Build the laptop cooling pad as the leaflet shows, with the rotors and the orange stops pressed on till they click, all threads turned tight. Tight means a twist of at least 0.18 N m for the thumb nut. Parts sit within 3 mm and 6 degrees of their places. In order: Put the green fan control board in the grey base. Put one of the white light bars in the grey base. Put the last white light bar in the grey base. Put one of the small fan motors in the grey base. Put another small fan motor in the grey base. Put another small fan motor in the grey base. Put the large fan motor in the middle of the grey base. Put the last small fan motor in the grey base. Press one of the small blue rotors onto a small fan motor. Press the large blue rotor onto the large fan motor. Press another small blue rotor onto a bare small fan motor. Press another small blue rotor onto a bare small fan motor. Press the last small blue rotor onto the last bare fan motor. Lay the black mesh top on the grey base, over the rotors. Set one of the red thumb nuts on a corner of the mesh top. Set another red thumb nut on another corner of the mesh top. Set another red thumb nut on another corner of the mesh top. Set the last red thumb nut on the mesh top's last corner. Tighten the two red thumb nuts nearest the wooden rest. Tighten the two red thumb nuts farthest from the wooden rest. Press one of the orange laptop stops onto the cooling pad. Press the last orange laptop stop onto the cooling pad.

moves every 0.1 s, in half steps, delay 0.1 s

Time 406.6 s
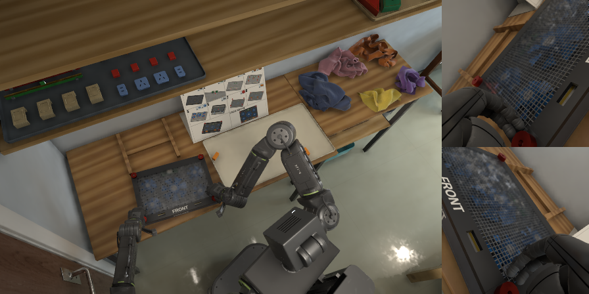C562 R505824362501600500426501567034t512516604i520563605m505563605r492534553l482533549e562731387 L432825337500600498516498401035t513485604i520437605m506437605r491466554l481466548e445755245

R503498501501416502500e595560560 L503496503503384503500
R503498503501414502500r500500502e592558551 L501496504501378504500l501500501
R503498503499412503500e581548537 L501496502501374502500
R503500503498410501500e564532524 L501498502501374502500e501492595
R503500501498408501500e542514511 L502500499499374503500l500501501e510466613
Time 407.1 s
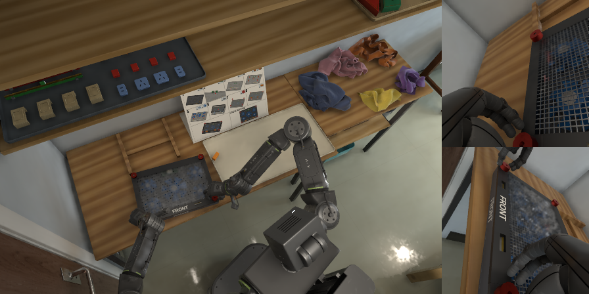C562 R506824362502600501401501511034t512516604i520563605m505563605r492534555l482533550e580742399 L432824337501600500586499448035t513485604i520437605m506437605r491466555l482466549e445755251

R500498500499418503500e520498504 L502498499499386503500e523448619
R498496501498446505500 L501496497497422503500
hold
R499498498499492503500
hold
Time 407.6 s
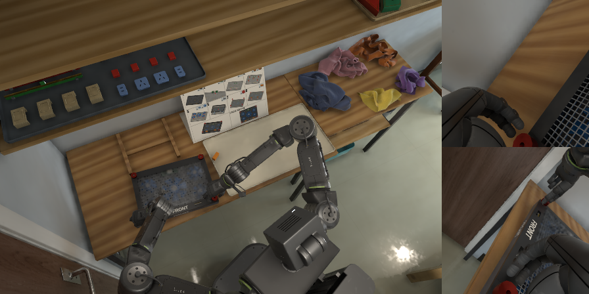C562 R506824362500600500405500467034t512516604i520563605m505563605r492534555l482533550e585743400 L432824338500600500600500507035t513485604i520437605m506437605r491466555l482467550e448749270

hold
R502502499499502498500m500499500e501510502 L503502501t499499500i500501500m500501500e503494509
R504506499499506498500t500504500i500496500m500495500e504520505 L503506501500504500500t499495500i500505500m500505500e503490509
R504506499499516498500e510534509 L501506502500514500500e502490499
R503504497500528500500m500495500 L501504497500530500500t500495500i500505500m500505500
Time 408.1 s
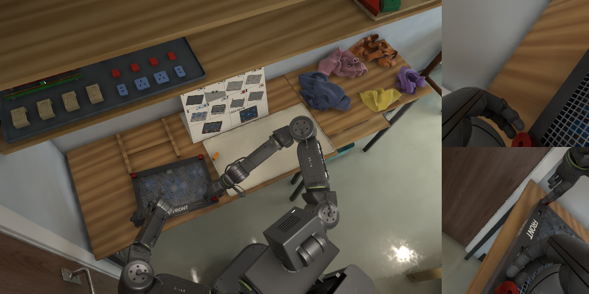C562 R506825362501600500405501469030t512518604i520561605m505560605r492534555l482533550e586745400 L433825338500600499600500506030t512482604i520440605m506440605r491466555l482467550e448748271

R501502497500550500500t500503500i500497500m500495500 L501500497500560500500t500496500i500505500m500504500
R500500500500570500500i500497500 L501500497502592499500t501500500i500501500m500501500e484516417
R499498498501584502500t500503500i500497500m501500500 L501498497502614499500t501491498i499504499m499505498r500500499l501500499e483530396
R499496498501590502500t500499500i500501500m500499499 L501498497502622499500t502477492i499511496m499512495r500500498l501500498e486542395
R499496498501592502500t501509498i499497500m500494498r500500499l500500499e446522491 L501498497502624499500t503468485i498517494m499517492r500500497
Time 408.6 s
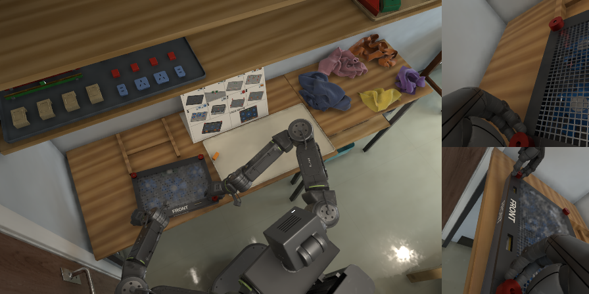C562 R506825362501600499401501512022t513522604i520556605m506557606r492534555l482533550e586754402 L433825338501600499588499452020t514477604i520445605m505444605r491466555l482467549e446749260

R500498500501592502500t502523492i498490497m499487495r500500498l500500498e429500485 L501498497502624499500l501500498e499526430
R502498499501586502500t505535483i498483494m499481491r500500497l501500498e417472474 L501496497503620501500t502472487i498515495m500516493r500500498l501500498
R502498499502582499500t506535482i498483494m499481491l501501498e410456466 L499496498504612501500t501475490i498513496m500515494r500500498
R502498499502578499500i498483494m499480491r500500498l501501498e409444458 L497496499504608501500t501479492i498511497m500513496r500500498l500500498
R501498497502578499500t506532485i498485495m498481492r500500498l500500498e404432443 L498496501504606501500t500484495i498508498m500510497r500500498l500500498
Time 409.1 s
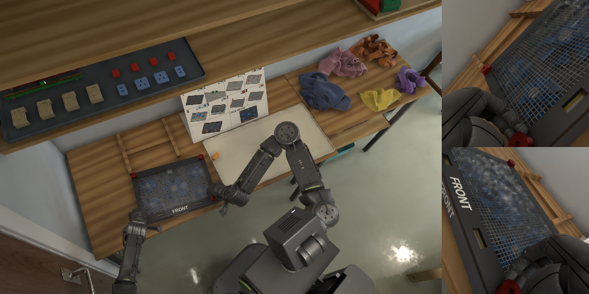C562 R506825362500600499428501569017t511525603i520554604m507555605r492534552l483533547e573753399 L433826337500600498519498402017t513475604i520446605m505445605r492467552l483467546e445753246

R501498497502580499500t506526489i498489496m497484493r500500498l500500498e407420433 L500496500504610499500t499491498i499505499m500506498r500500498
R502498499501584497500t505519494i498492498m496487495r500500498l500500498e408420420 L500496500503616497500t498494498i499503499m500504498r500499498l500499498
R503498501501588497500t505513496i499495498m498490496r500500498e416430417 L503498501503622497500t498496499i499502499m500503499
R503498501501590497500t504508498i499497499m498493497r500500498l500501498e427442418 L503498501503626497500t497498499m500503499
R502498499501580497500t503506499i500498500m499495499r500501498e441458427 L504496501503612497500t497495499i499504499m500505499r500499500l500499500
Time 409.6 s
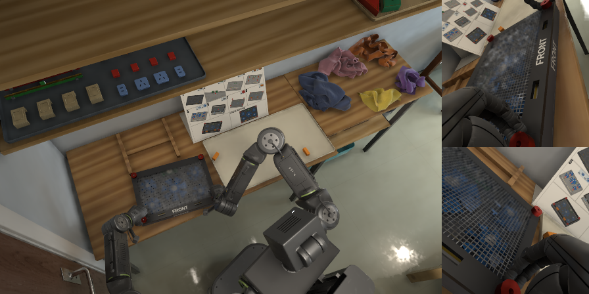C562 R506825362499600499480501598018t513524604i520555605m505555605r492534549l482533545e554738385 L432826337499600499441499420019t514476604i520444605m505444605r492466549l482466544e445763253

R502498499500554500500t501507499m500495499 L504496501501574497500t498490497i499506498m500507497
Rt501512497i499494499m500493498 Lt499483495i499509498m500510496r500499499
Rt502514496i499494498m500492497r500501499l500501500 Lt500484495
Rt502510497i499495498m500493497 L504496501r500499499l500500499
Rt502507498i500497499m500495498l500501499 Lt499485496i499507498r500499499
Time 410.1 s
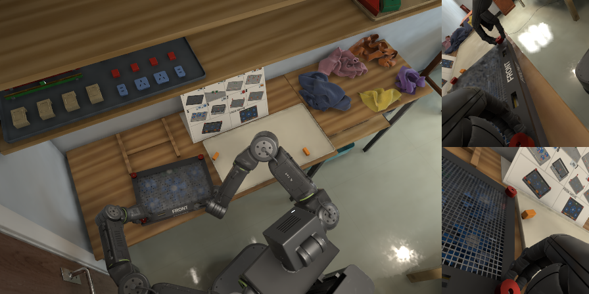C562 R506825362499600500510500600018t513524604i520555605m505555606r492535547l482535543e547733377 L432825337500600500413500450018t513476604i520446605m506445605r492465548l482465544e446767265

Rt501505498i500498499m500496498 Lt499487496i499505498m499507497
Rt501507498i499497499m500495498 Lt499489497m499506498
Rt501509498i499496499m500494498r499501500 L504496501t499491497i500503499m499505498l500499500
Rt502514496i499493498m500491497l500499501 L505494502
Rt502516495i499492498m500490496
Lt499487497i499504499m500506498
Lt500485496i499505499m500507498
Rt502514496m500491497l500501499 Lm500506498
Ri499494499 Lt499487496i499503499
Rt501512497m500493497 Lt499489497i500502499m500504498
Rt501505499i500497500m500497499e495494493 Lt500495499i500501500m500502499
R502496499500498500500t500500499i500500499m499500500l500499501e495486487 L505494502500498500500t501500500i501500500m500499500
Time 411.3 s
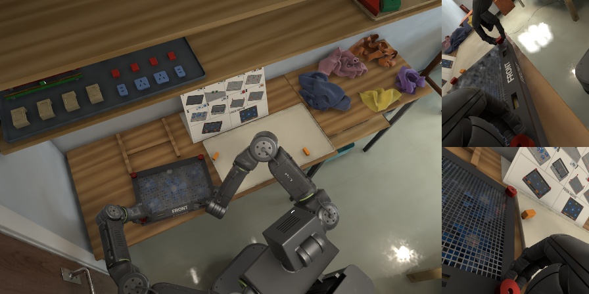C562 R506825362499600500510500600018t513524604i520555605m505554605r491536547l481536542e547733376 L432825338500600500413500450019t513478604i520447605m505446605r492464547l481465543e446766265

R502494499500488500500t500499500i500501500m500501500e500482489 L504492501500488500500t500501500i500499500
R502494499500476500500t500499500i500502500m500502500 L504490501500476500500t500501500i500498500m500498500
R503494501500456500500t500498500i500502500m500502500 L504492499501448502500t499501500i500497500m500497500
R504496501500436500500t500497500i500504500m500504500 L504496499501418502500t499503500i500496500m500496500
R504498499500420500500t500495500i500505500m500507499r500498502l500500502 L504498499500392500500t499505499i500493500m500493500r500500501l501502502e495474413
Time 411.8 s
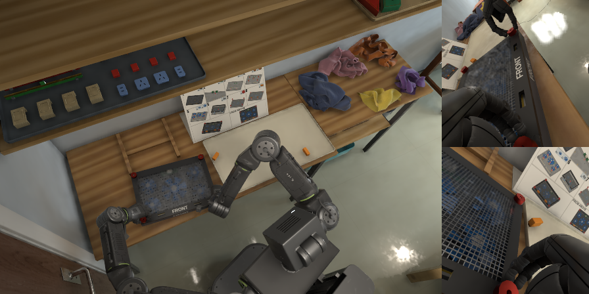C562 R505824362500600500493500600024t513521604i520558605m505557606r491536547l481535543e548730375 L432824338500600500424500435025t513481605i520444605m505443605r492464547l481465543e445765262

R504498499500412500500t500495500m500505499r500499503l501499504e554506551 L502496499502380499500t500503499i500494500r500502505l501503503
R504498499500414500500r500498505l501499503e563516559 L504496499502380499500t500502500r500501504l500501503
R504500501500420500500i500501500r500500504l501498503e566528562 L504498501502388499500i500498500l500500502
R503498501499424503500r500500502l501499502e572532562 L506498500502396499500r500500502l500500502e505460479
R502498499499424503500r500500502l501499502e580544565 L506496500502398499500e503484490
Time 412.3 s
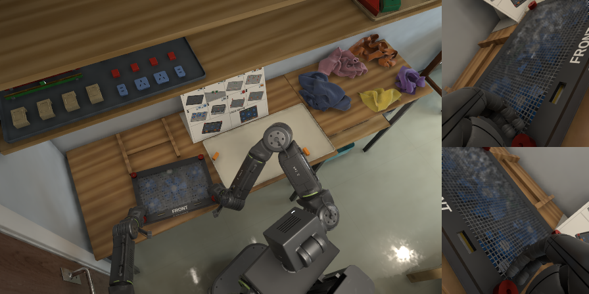C562 R506824362501600500437501577034t513516604i520563605m505563605r491534552l482533548e558730384 L432824338499600498498498400035t513485604i520438605m505437605r492465551l482467546e445757247

R502498499499422503500e586554563 L504496501503394501500r500500502
R502500499500418500500r500500502l500500501e591560561 L501496502503386503500l500500501
R503500501500414500500e593560554 L499496504503378503500r500500502l500500501
R503500503499412503500r500500501l500501501e587552542 L501496504503374503500l500500501
R503500503499410503500e569536527 L501496502501374502500l500500501e501494589
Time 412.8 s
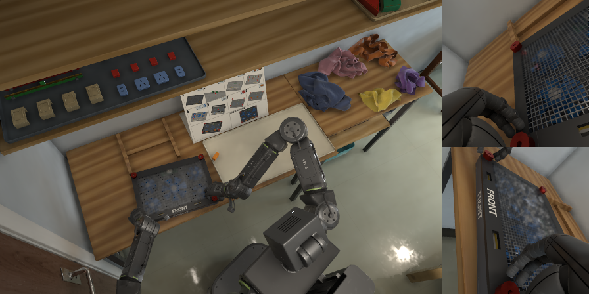C562 R506824361502600500404502528035t513516604i520563605m505563605r491534555l482532549e576740397 L433824338501600499571499430035t513485605i520437605m505437605r492465554l482467548e445755248

R503500501498408501500e548518515 L502498499499374503500r500501501l501500502e511470611
R502498499498412501500e525502504 L502498499499378503500e523446626
R498496501497436503500 L502496499497410503500e525448601
L499494498497450503500
L501496496
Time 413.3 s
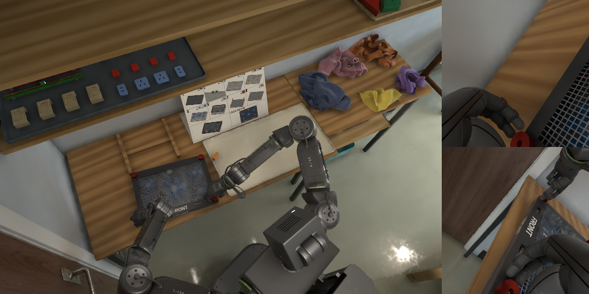C562 R506824362501600500405501469035t513516604i520563605m505563605r491534555l482533550e585744400 L433824338500600501600500503035t513485605i520437605m505437605r492466556l482467550e448749268

hold
hold
hold
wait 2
L499500498
hold
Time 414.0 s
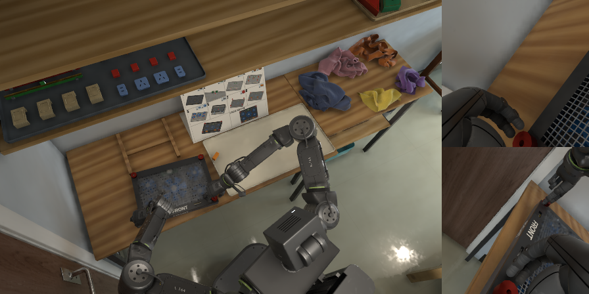C562 R506824362501600499406500467035t513516604i520563605m505563605r491534555l482533550e585743400 L433824338500600499600500508035t513485605i520437605m505437605r492466556l482467550e449747271

hold
L501500497
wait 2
R501502497503502501500t500504500i500495500m500496500e501514504 L500502500t500494500i500504500m500505500
R502504495503504501500e507526508 L498506501502504499500e502494506
R503506497503514501500i500495500m500496500e510538509 L498506501502514499500t500495500i500504500m500505500
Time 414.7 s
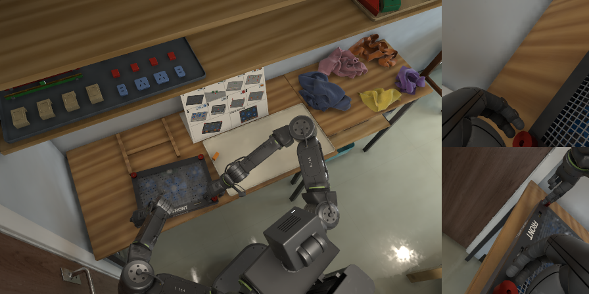C562 R506824362500600500405500467033t513516604i520562605m505562605r491534555l482533550e585743400 L433824338500600499600500508033t513484605i520438605m505438605r492466556l482467550e449747271

R501504497500526500500t500503500i500495500m500496500 L499502498502530499500t500495500i500504500m500505500
R501502497500550500500t500503500m500496500 L501498497500562500500i500504500
R501500497500570500500i500498500 L503498497500592500500t500496499i500501500m500502499e481528416
R500498500501584502500t500503500m500501500 L503498497500614500500t501482494i499507498m500508496r500500498l500500498e479546393
R500498500501590502500t500503499i499497499m500497499 L501498496503622501500t503470486i498513495m500514493
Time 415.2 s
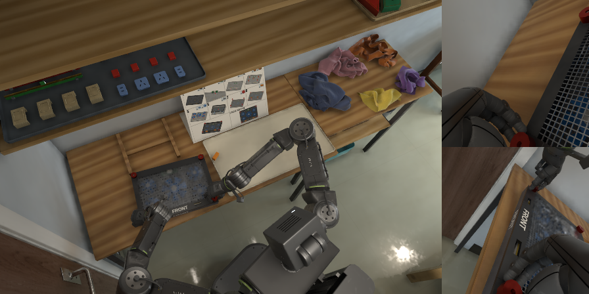C562 R506825361501600500400501492022t513521604i520555605m505558605r491534555l482533550e587752402 L432825338501600499597499477021t513477605i520444605m505444605r492466556l482467550e447747264

R500498500501592502500t501515496i498491498m500491497r500500499l500500498e446526491 L499498496503626501500i498514495m500515493r500500497l500500498
R500498500501592502500t503527489i497484495m499484494r500500498e428502483 L501498497502624499500t501472487i498515495m499516493l500500498e499518437
R502498499503586501500t504532485i497481492m499482492l501500498e417474476 L499496498502618499500t501473488i498514495r500500498
R502498499502580499500t504529487i498483493m500485493r500500498l501501498e412456467 L499496498504608499500t500476489i498513496m500515494r500500498l501500498
R502498499502576499500t503526489i498484494m501486494r500500498e411444459 L497496499504604501500t500480492i498511497m501512496r500500498
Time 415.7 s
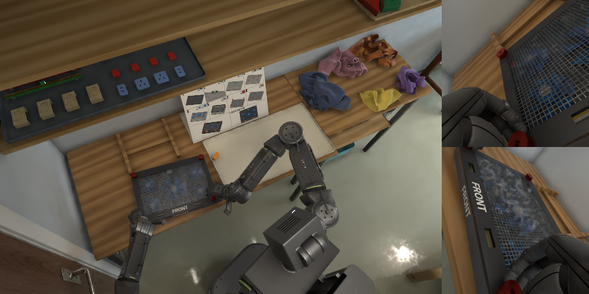C562 R505825362500600500416501555017t513525603i520554605m504555605r491534553l482533548e576755400 L433826337501600498542497409016t514473604i520445604m503444604r492466552l482467547e445753247

R502498499500578500500t502522492i498487496m500488496r500500498l500500498e409426445 L498496501504606501500t499482494i498509498m501510497r500500498l500500498
R502498499500582500500t501515495i497491497m500491497r500500498l500500498e405414427 L501496502504614499500t498486495i499507498m500509497r500500498l500500498
R502498499502586499500t501509498i498493498m500493498r500500498e408416418 L501496502504620499500t498489497i499506499m500507498r500500498
R503498501501590497500t501506499i498495499m500495499r500500498l500501498e418428416 L503496501503624497500t497491497i499504499m500506498l500499498
R504498501501592497500t501504499i499496499m500496499r500501498e427446419 L503496501503626497500t497492498r499499499l500499499
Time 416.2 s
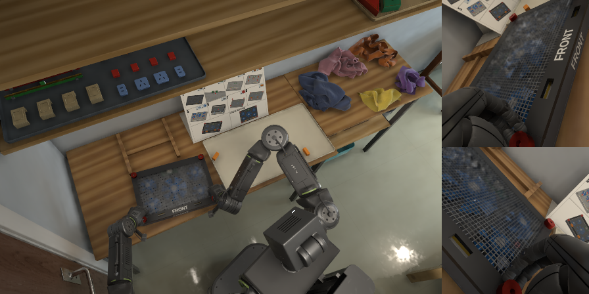C562 R505825362500600500461500592018t512525604i521554605m505556605r491534550l482534545e557741388 L432826337499600498464498407018t514475604i520444605m505444605r492467549l482467544e445761250

R504498499500580500500t501503499m500497499e445464434 L505496502503612497500t497493498
R504498499500552500500t500502500i499497499m500498499r500501500 L505496502501574497500t497491497i499506498m500507497r500499499l500499499
Ri499496499r500500501l501499501 Lt498488496m500508497r500499499
R504498499500508500500t500506498i498494498m500495498 Lt498486495i499507498m500508497r500499499
Rt501508498r500500499 L504496501500502500500t499481493i499508497m500510496
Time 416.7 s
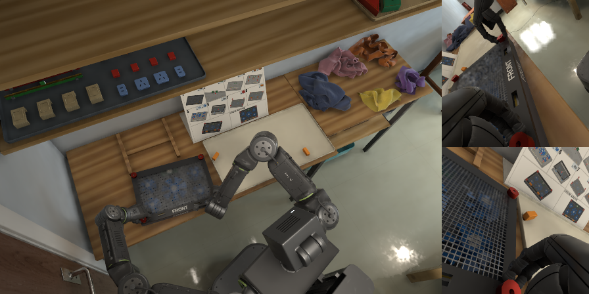C562 R505825362500600500509500600020t513523604i521555606m505557606r492535549l482534544e546733377 L432826337500600500414500450018t513475604i520445605m505444605r492465548l482465543e446766265

Rt501507498l500501499 Lt499480493i499509498m500511496r500499499
Lt499486495i499506498m500508497r500499500
Rt500503499i500498499m500498499r500501500l501500500e498494494 Lt499494498i500502499m500503499
R504496499500494500500t500499500i500501500m500501500r500500501l500499501e499486490 L504494501500496500500t500501500i500499500m500499500r500501500
R504494499500486500500t500499500i500501500e500474483 L504494501500488500500t500501500i500498500r500501500
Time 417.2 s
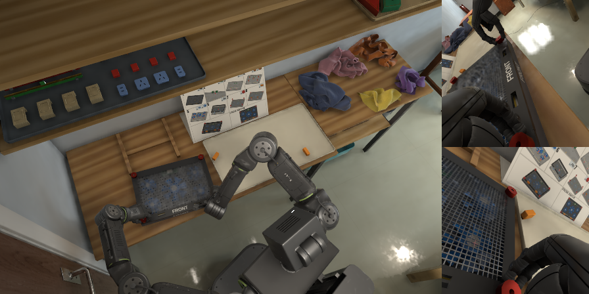C562 R505825362500600500510500599019t513523604i520555605m505556605r492535548l482535544e546733376 L432826338500600500413500450018t513476604i520445604m505445605r492464547l482465543e446767266

R504492499500474500500t500498500i500502500m500502500 L504492499500474500500t500501500i500498500m500498500
R504494499500454500500t500497500i500502500m500502500 L502494499500446500500t500501500i500497500m500497500
R504496499499432498500t500495500i500504500m500504500 L502494499500414500500t500504500i500495500m500495500e493480424
R502498499500418500500t500495500i499506500m500505500r500500502l501499502e544496540 L502496499500390500500t499506500m500495500r500501503l500501502
R502498499500412500500r500500503l500499503e558518564 L504496499500378500500i500496501l501502503
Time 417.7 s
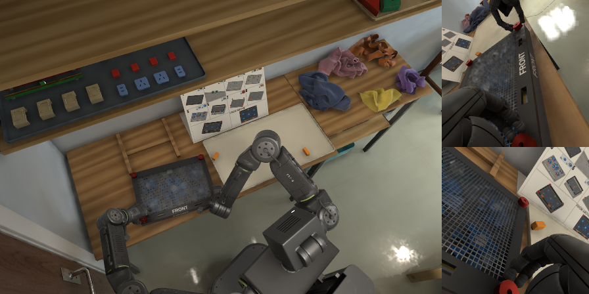C562 R505824362500600500486500599027t513520604i521558606m505560605r492535549l482534545e548728375 L432825338500600499430500429026t513479604i520441605m505441605r492465547l482465542e445765258

R504498499498414501500r500500503 L504498499502380499500r500501506l500501505
R504500501498418501500r500500503l500500502 L506498500503386501500l500501503
R504500501498422501500t500499501e568522555 L506498500503394501500e504458482
R502498499501424502500l501500501e577538562 L506496500503400501500r500500502l500500501e502488489
R502498499501426502500r500500501l500500502e584550566 L504496501504400501500l500500501
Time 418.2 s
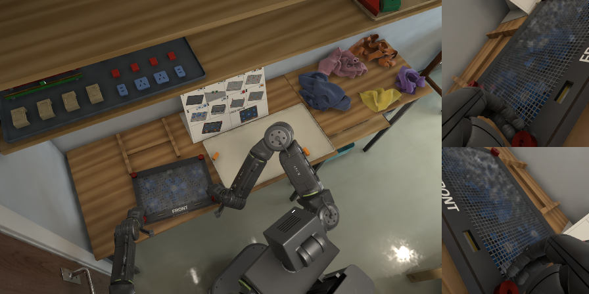C562 R506824362501600500431501572035t513516604i520563606m505564605r492535554l482533548e561730386 L432825337500600498508498400034t513484604i520437606m505437605r492467553l482467547e445754247

R503498501499422503500e588558558 L503496503503392501500l500500501
R503500501498416501500r500499501l500500501e591556553 L501496502503382501500r500500501l500500502
R503500503498412501500e585552542 L501496504501376504500
R503500503499410503500e569538529 L501496502501374504500e501498587
R503500501499408503500e548518515 L501498502499374503500e508480607
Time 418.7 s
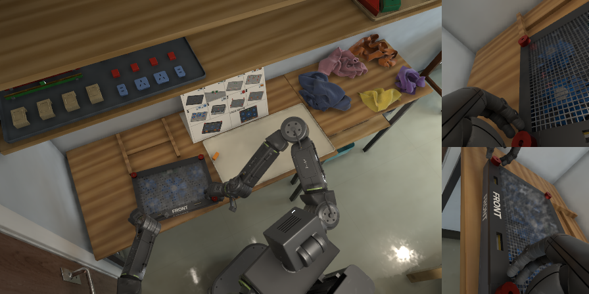C562 R506824361502600501402501521035t513516605i520563606m505564605r492534555l482533550e578741398 L432825337502600500577499437034t513484604i520437606m505437605r492467555l482467549e445755251

R502498499499412503500e523496505 L502498499499378503500e523454621
R498496501499436503500 L502498499499410503500
Re499490498 L501496497497450503500e517472560
R498496501499488503500
hold
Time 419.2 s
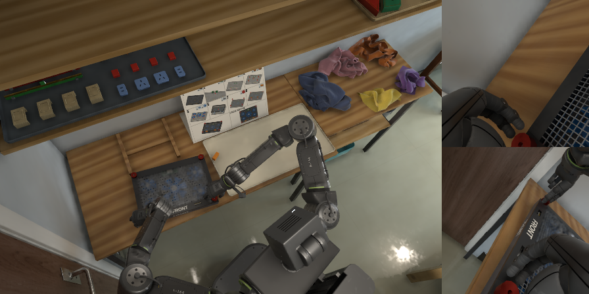C562 R506824362500600501405501468035t513516605i520563606m505564605r492534555l482533550e584741399 L432825338500600501600500506034t513484604i520437606m505437605r492467555l482467550e448749270

hold
hold
R501504497500504500500t500506500i500494500m500495500 L500502500500502500500t500496500i500506500m500505500
R503506497499508498500e505524507 L501504502500506500500e503494508
R503506497499516498500t500506500i500494500m500495500e510540511 L502502499500514500500t500496500i500506500m500505500e502490499
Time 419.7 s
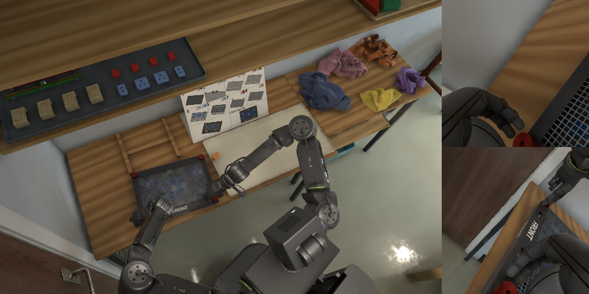C562 R506824362500600500406500467033t513517605i520562606m505563605r492534555l482533550e584742399 L432825338500600500600500507032t513483604i520438606m505438605r492467555l482467550e448748271

R501504497500528500500t500504500i500496500m500495500 L502500499500530500500t500496500i500504500m501504500
R502502499500550500500t500511497i500494498m500495498l500500499 L501498497500560500500
R501500497500570500500t500502500i500498500m500498500l501500500 L501500497500592500500t500496500m501500500e484516417
R500498500501584502500t501508498i499496499m500495499l500500499 L503500497500614500500t501493498i499505498m500504498r500500499e481540398
R500496500501590504500t502513496i499492498m500491497r500500498l500500498 L503500497500622500500t501482494i498511496m499509496r500500498l501500498
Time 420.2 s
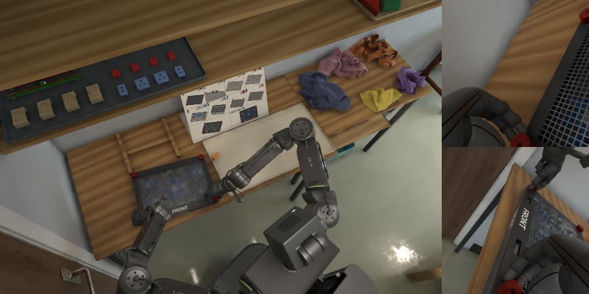C562 R506825362502600500400501492019t512524604i520555605m505557605r492534555l482533550e587751402 L432825338500600499597500477021t513478604i520445606m506444605r492467555l482467550e447747265

R500498500501592502500t502516495i499491497m500490496l501500498e446522491 L501498496502626499500t502475490i498515495m499513495r500500497e494532409
R500498500501592502500t501511496i499494498m500493497r500500498l501501498e428498483 L501498496502624499500i498515495m499513495e498526427
R502498499501586502500t501508498i499496499m499495498r500500498l501501498e417470474 L501498496504620499500t501476490r500500498l500500498
R501496497501582502500t501507498i499497499r500500498l500500498e412454465 L499498496504612501500t500478491i498514495r500500498
R502498499502580499500r500500498l500500498e408444456 L497496499504608501500t500482493i498512496m500511496r500500498l500500498
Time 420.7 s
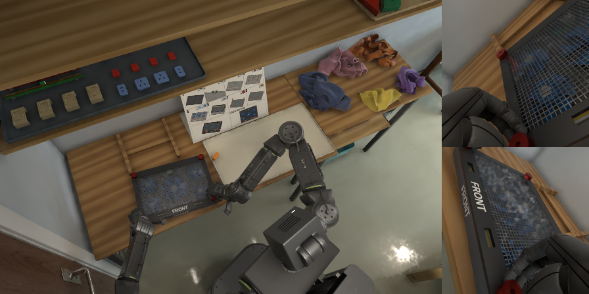C562 R506825362500600499417500555018t513524604i520554605m505556605r492534553l483533547e576754400 L433826338501600498542498409017t514475603i520446605m505445604r492467552l482467547e445753247

R502498499501580497500i499496499r500500498l500500498e406432442 L498496501504608501500t499484495i499510497m500509497r500500498l501499498
R502498499501582497500t501509498i499495499m500494498r500500498e405422429 L498496501504614499500t498488497i499508498m500506498r500500498
R502496499502586499500t500511497i499494498m500493497r500500498l500501498e410422419 L500496500504620499500t497490497i499507498r500500498l500500498
R503496501502590499500i499493498r500501498e420430418 L500496500503624497500t497493498i499506499m500504499r499499498l500500498
R503498501502592499500t500509497e429446419 L503498501503626497500t497495498i499505499m500503499
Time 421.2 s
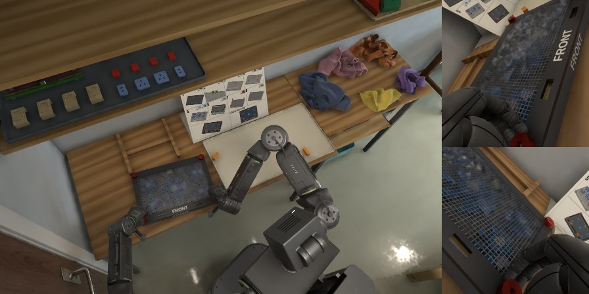C562 R505825361500600499462501593018t514525604i520555605m505556605r492534549l482534544e556740388 L432825338499600498463498407018t514476604i520446605m505445605r492467549l483466545e445761250

R504496501500578500500i499494499m500494498l500501499e447460432 L503496501503608497500i499506498m500505498l500499499
R504496499500550500500 L505496502501570497500m500505498r500499499
Rt500512497m500493498r499501499 Lt497492498i499507498m500506498
Rt499511497m500494498 L504496501t498485495i498509497m500508497r500499500
Lt499480493i498511496m499510496r500499500
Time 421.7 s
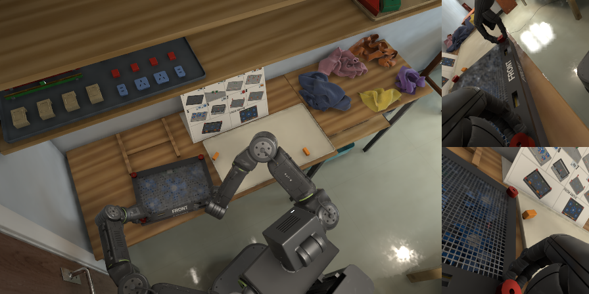C562 R505825362500600500510500599018t514524604i520554605m505556605r492535548l482535543e546733376 L432825338500600500413501450019t513477604i520446605m506444605r492465547l482465543e446767265

Rt499508498i499495498m500495498r500501499
Rt499505499i499497499m500497499 Lt500483495i499509497m499509497
R504498501500496500500t500502500i500499500m500499500e501494496 L503496501500498500500t500494498i499503499m500503499
R504496501500494500500t500500499i500501500m500501500r500499500e499488492 L503494501500494500500t500501500i500499500m501499500
R504494501500484500500t500499500i500501500m500501500e504484492 L503492501500486500500t500501500i500498500m501498500
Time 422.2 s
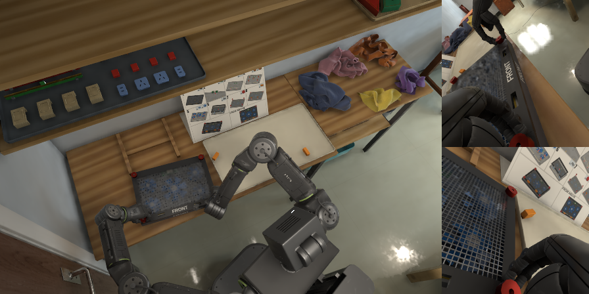C562 R505825362500600500510500599020t514523605i520555606m506556606r491536547l482535543e546732375 L432825338500600500413500450019t512477604i520446605m505445605r492465547l482465543e446767266

R504494499500472500500t500499500i500502500m500502500 L504492501500472500500t500502500i500498500m501498500
R502494499500452500500t500498500i500502500m500503500 L504494501500442500500t500502500i500498500m500498500
R502496499500432500500t499496500i500506500m500505500r500500501l500500501 L504496499501412502500t500505500i500494500m500495500r500501501l500500501e493482420
R504498499500416500500t499494500i500507500m500505500r500499503l500499503e543490534 L504496499500388500500t500506500i500493500r500502503l500500502
R504498499500410500500t499495500l501497503e558510556 L504496499502378499500t500504500m500496500r500501505l500501502
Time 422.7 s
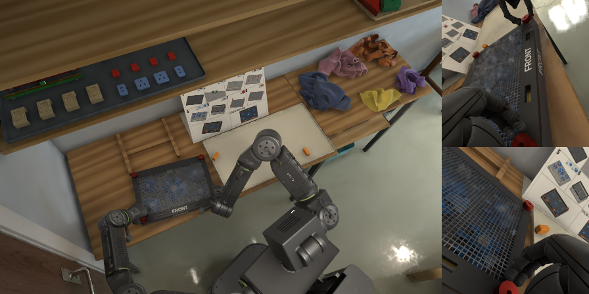C562 R505824362500600500479500598028t514519605i520560606m506561605r492535548l482535543e548728375 L432825338499600499438499422028t512481604i520441605m506440605r492465548l482465543e445765258

R504498499498414501500r500499505l500499503 L504496501502380499500l500502505
R503498501498418501500i499500500r500500504l500500503e569526565 L504496501502388499500r500501503
R503500501499422503500r500500503l500500503e574536565 L506498500502394499500r500500502e505456485
R502500499501424502500r500500502l500500502e581550569 L506498500504398499500r500500502e502484493
R504500499501424502500r500500502e586556565 L506496500503394501500l501500501
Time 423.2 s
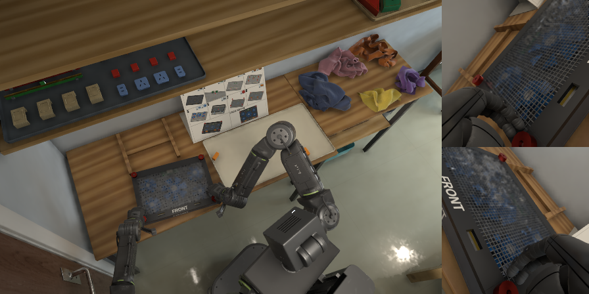C562 R506824362501600500426501568035t513515605i520563606m506563606r492534553l482533548e561731387 L432825337500600498517498401035t512484604i520437605m506437605r492466554l482467549e445755246

R502498499499420503500l500500501e593560559 L503494501503388503500r500500502
R503498501498414501500e592556551 L499494503503380503500
R503498503498410501500e583548539 L499496504501376504500l500500501
R503500503498408501500l501500501e566534526 L501498502501374502500e503494594
R503500501499408503500e543514513 L503498501499374503500e513468616
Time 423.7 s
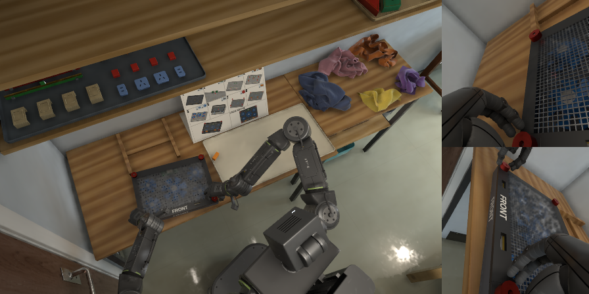C562 R506824361502600500401501512035t513515605i519563606m506563606r492534555l482533549e579742398 L432825338501600500585499447035t512484604i520437605m506437605r492466556l482468550e445755252

R500498500499416503500e520496504 L504498499499382503500e524448623
R498496501499444504500 L501496497497418503500
R496496501499472503500 L501496497497456503500
Le508488523
L501498497
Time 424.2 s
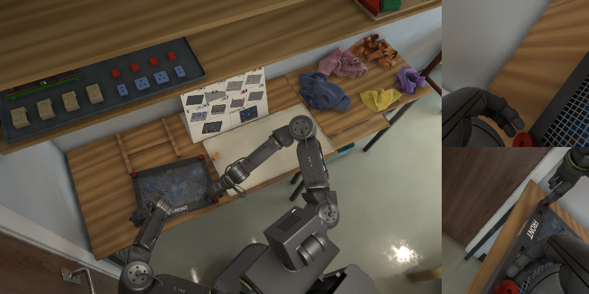C562 R506824362500600500405500467035t513515605i519563606m506563606r492534555l482533550e585743400 L432824338500600500600500507035t512484604i520437605m506437605r492466556l482468550e448748270

R501498497
hold
Rt500501500i500499500m500499500
R501500497t500505500i500494500m500494500 L502500499500502500500t500496500i500504500m499505500
R503504497499502503500e506520506 L501504502502504499500e502496506
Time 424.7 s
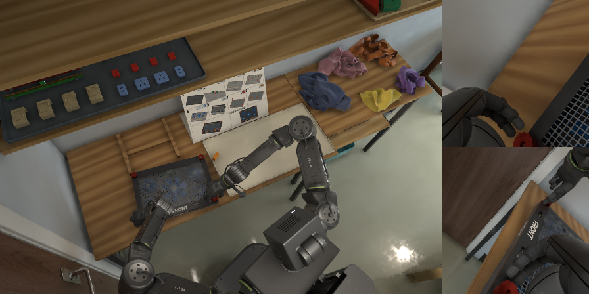C562 R506824362501600500406501467034t513516605i519562606m506563606r492534555l482533550e584742399 L432824338500600500600500508034t512484604i520437605m506437605r492466556l482468550e449747272

R503504497499510503500t499505500i500494500m500494500e515538512 L501506502502512499500i500504500m500505500e503494501
R504504499501522502500t499504500i500496500m500496500 L500502500500522500500t500497500i500504500m500505500
R502502499500542500500t499500500i500499500m500499500 L501500497500548500500i500504500
R502500499500562500500t501510497i500495498m499494497r500500499l500500499 L503498497500580500500t500498500m500499500e484516429
R500500500500580500500t502521493i499489496m499489495r500500497l500500498 L503500497499606498500t500497501m500499500e478546400
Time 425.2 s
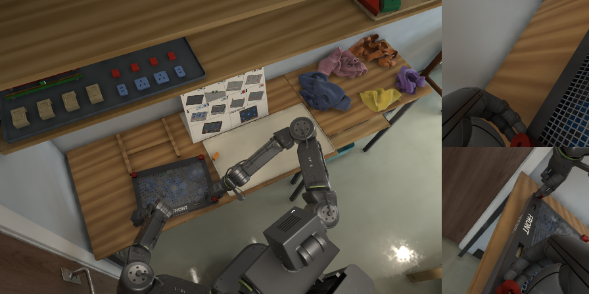C562 R506825361500600500402500482022t512522604i520556606m506557606r492534555l482533550e587749401 L432825338500600500599500489023t513479604i520444605m505444605r492466556l482468550e448746270

R500498500501588502500t503528488i498485494m499485493 L501498497500620500500t500500501i499500500m500501499
R500496500501592502500t503526489i498486495l500500498e454530495 L501498496502624499500t501490498i499505499m500508498r500500498l500499499
R500496500501592502500t504526489i498486496m500484494r500500498l501500498e434510487 L501498497502626499500t503475490i498513496m499514495l501500498e498522427
R499496498501588502500t504525490m500485494r500500498e418484478 L501498497502620499500t504467483i498519493m499517492r500500497l501500498
R501498497503582501500t504522491i498489496m499486494r500500498l500500498e411464470 L501498497504612501500t503472487i498517494m500515493l501500498
